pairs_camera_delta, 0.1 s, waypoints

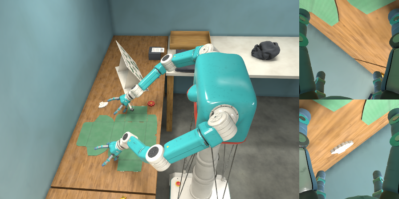R -236 47 1776, -71 49 51, -70 -55 -45, 126, tips 0 -72 123, 72 0 123, 0 72 123, -72 0 123. L -260 325 1469, -71 49 50, 70 55 46, 126, tips 0 73 123, 73 0 123, 0 -73 123, -73 0 123. Base. Camera 2102, -4 -74 -67

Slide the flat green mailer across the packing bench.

R: position x=-1 y=+1 z=+2 rotation rx=-0.3 ry=-0.3 rz=-0.4 thumb thumb_x=+0 thumb_y=-1 thumb_z=+0 index index_x=+0 index_y=+0 index_z=+0 middle middle_x=+0 middle_y=+0 middle_z=+0 ring ring_x=+0 ring_y=+0 ring_z=+0 | L: position x=+0 y=+3 z=+3 | base forward=+0 left=+0 turn_left=+0.0
